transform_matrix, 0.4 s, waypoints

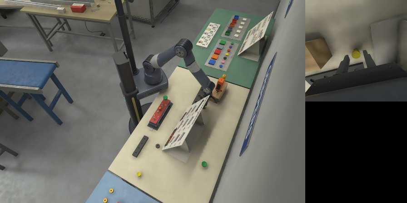R 329 -396 44, 0 0 -100, -80 -60 0, 44. Base. Camera -300 -1101 1356, 17 57 -81, 92 -39 -9
matrix: 0.603 -0.798 0.000 0.329 -0.798 -0.603 0.001 -0.396 -0.001 -0.001 -1.000 0.044; gripper: 0.044
base: 0.000 0.000 0.000

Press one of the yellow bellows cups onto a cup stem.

matrix: 0.603 -0.798 0.002 0.329 -0.798 -0.603 0.000 -0.396 0.001 -0.001 -1.000 0.024; gripper: 0.041
